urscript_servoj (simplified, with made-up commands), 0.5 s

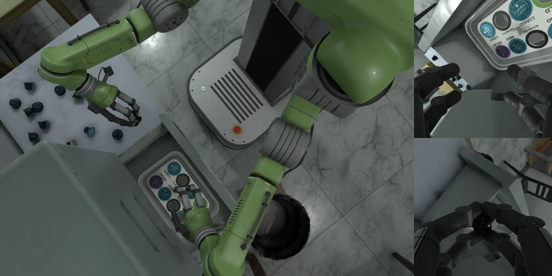R joints 7 -13 62 53 115 -155 -62, 447 -74 166, -20 71 -68, -66 41 63, 0, tips 19 -7 147, 18 5 147, -18 6 147, -18 -6 147. L joints 23 -18 88 32 101 -148 -80, 480 204 207, 3 -64 -77, 65 59 -48, 53, tips 19 34 146, 18 -35 146, -18 -35 146, -18 35 147. Torso joints 722. Base. Camera 371 177 1230, -5 -6 -100, -78 63 0
right: servoj([0.1287, -0.2270, 1.0848, 0.9325, 2.0013, -2.7085, -1.0801])
right: rq_move(255)
right: set_thumb([0.019, -0.007, 0.147])
right: set_index([0.018, 0.005, 0.147])
right: set_middle([-0.018, 0.006, 0.147])
right: set_ring([-0.018, -0.006, 0.147])
left: servoj([0.4064, -0.3094, 1.5397, 0.5571, 1.7652, -2.5877, -1.3927])
left: rq_move(148)
left: set_thumb([0.019, 0.034, 0.146])
left: set_index([0.018, -0.035, 0.146])
left: set_middle([-0.018, -0.035, 0.146])
left: set_ring([-0.018, 0.035, 0.147])
set_torso([0.722])
set_base([0.000, 0.000, 0.0000])

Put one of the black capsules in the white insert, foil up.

right: servoj([0.2271, -0.3078, 1.2343, 0.7735, 2.2443, -2.6599, -0.8922])
right: set_thumb([0.019, -0.003, 0.145])
right: set_index([0.018, -0.003, 0.144])
right: set_middle([-0.018, -0.002, 0.144])
right: set_ring([-0.018, 0.002, 0.144])
left: servoj([0.3914, -0.2166, 1.4871, 0.3318, 2.0287, -2.5966, -1.1782])
left: rq_move(147)
left: set_thumb([0.019, 0.035, 0.147])
left: set_ring([-0.018, 0.036, 0.146])
